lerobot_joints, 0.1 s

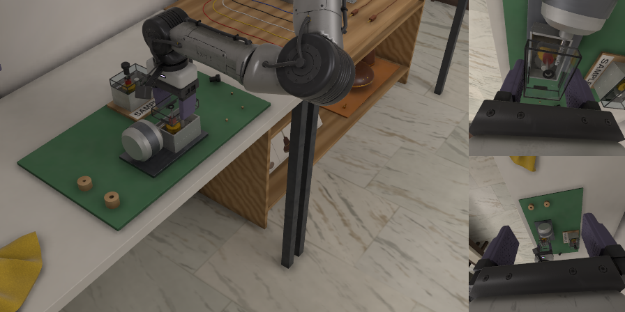R joints 85 9 -87 68 -96 91 -121, 609 1 370, 0 0 -100, 0 -100 0, 94. L joints 42 32 -95 122 39 -87 94, 261 79 109, 0 0 -100, 0 -100 0, 58. Torso joints 515. Camera 950 783 833, -58 -46 -67, -61 79 -1
{"right_j1.pos": 85.0, "right_j2.pos": 8.9, "right_j3.pos": -86.6, "right_j4.pos": 67.8, "right_j5.pos": -95.6, "right_j6.pos": 90.5, "right_j7.pos": -121.2, "right_grip.pos": 100, "left_j1.pos": 41.9, "left_j2.pos": 31.6, "left_j3.pos": -95.2, "left_j4.pos": 121.8, "left_j5.pos": 38.9, "left_j6.pos": -87.4, "left_j7.pos": 93.7, "left_grip.pos": 62, "t1.pos": 515.3}

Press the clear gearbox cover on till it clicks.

{"right_j1.pos": 85.0, "right_j2.pos": 8.9, "right_j3.pos": -86.6, "right_j4.pos": 67.8, "right_j5.pos": -95.6, "right_j6.pos": 90.5, "right_j7.pos": -121.2, "right_grip.pos": 100, "left_j1.pos": 41.2, "left_j2.pos": 31.4, "left_j3.pos": -95.5, "left_j4.pos": 120.5, "left_j5.pos": 38.2, "left_j6.pos": -86.3, "left_j7.pos": 93.2, "left_grip.pos": 52, "t1.pos": 515.3}
